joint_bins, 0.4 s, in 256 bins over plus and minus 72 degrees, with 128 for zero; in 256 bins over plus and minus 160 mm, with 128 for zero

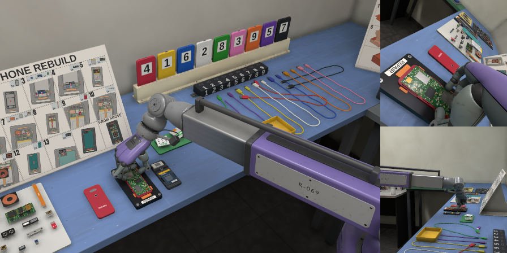R joints 25 85 174 38 -76 -80, 706 -173 13, 1 1 -100, 65 76 2, 18, tips 17 22 105, 17 74 106, 6 36 87, -9 31 78, -18 32 70. Torso joints 592. Base. Camera 363 553 851, 18 -75 -63, -96 -26 3

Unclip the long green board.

128 128 128 128 128 128 4 128 131 127 128 125 127 128 127 124 129 127 124 129 128 124 128 128 128 128
